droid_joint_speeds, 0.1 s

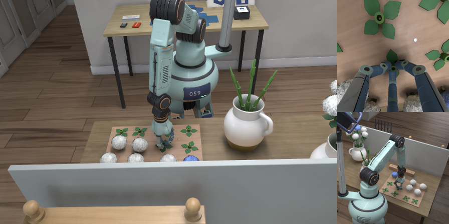R joints 37 45 121 29 9 -91, 288 -248 19, 0 0 -100, 91 42 0, 9, tips 0 -12 146, 12 7 146, -10 5 146. Torso joints 285. Base. Camera 1179 -424 930, -76 18 -63, 28 96 -6

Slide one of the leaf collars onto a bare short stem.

[0.01, -0.08, 0.03, -0.14, 0.04, 0.13, 1.00, 0.000, 0.000, 0.000, 0.000, 0.000, 0.000, 0.000, 0.000, 0.000, 0.000, 0.000, 0.000, 0.00]
